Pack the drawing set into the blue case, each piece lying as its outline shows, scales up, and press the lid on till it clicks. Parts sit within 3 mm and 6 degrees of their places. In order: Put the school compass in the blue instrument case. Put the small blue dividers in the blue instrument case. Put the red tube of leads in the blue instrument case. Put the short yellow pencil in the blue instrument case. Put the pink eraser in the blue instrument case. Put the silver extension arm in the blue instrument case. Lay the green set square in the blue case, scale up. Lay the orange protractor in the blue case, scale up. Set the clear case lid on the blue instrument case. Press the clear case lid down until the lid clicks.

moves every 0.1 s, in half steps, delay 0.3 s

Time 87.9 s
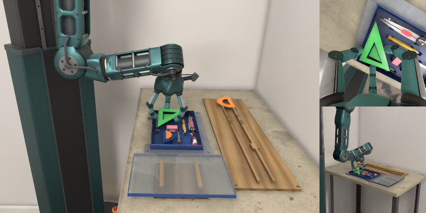C524 R508600460496598520490520402061t500463652i535520653m466519652e443551437

R500492500i499499500
R500484500t500499500
R501474498
R503468499498500499500
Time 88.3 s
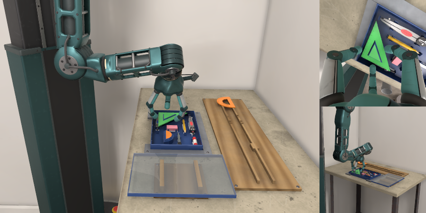C524 R508599460496598520490520402063t500461653i535520653m466520652e443551437

R514476503478500495500
R525488504459500492500
R520494504470500493500
R508498502488500496500
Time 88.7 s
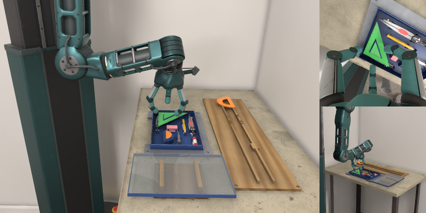C524 R509594459497599514491513401063t500460653i535520653m466520652e444551437

hold
hold
R505490503502498501500t500497500i502501500m497502500
R517482511500494500500t500494500i505503500m494503500
